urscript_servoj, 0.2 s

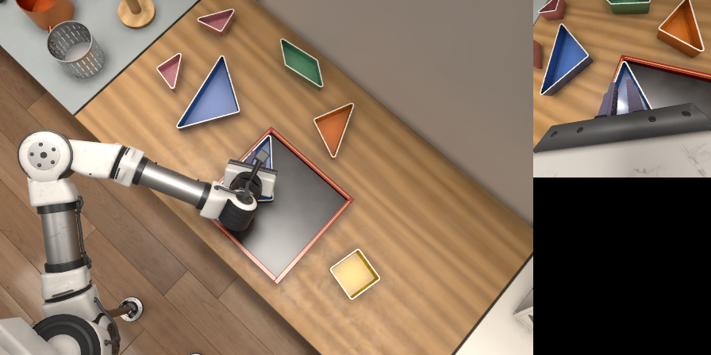R joints -54 107 98 127 126 83 -105, 760 13 93, 63 31 -71, 43 -90 -1, 17. Torso joints 529. Base. Camera 544 -195 1149, 18 15 -97, 63 -78 0
servoj([-0.9469, 1.8616, 1.7127, 2.2227, 2.2014, 1.4464, -1.8379])
rq_move(216)
set_torso([0.529])
set_base([0.000, 0.000, 0.0000])

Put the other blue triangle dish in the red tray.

servoj([-1.1605, 1.8778, 1.7019, 2.2515, 2.2201, 1.1535, -1.5425])
set_torso([0.528])
set_base([0.000, 0.000, -0.0002])
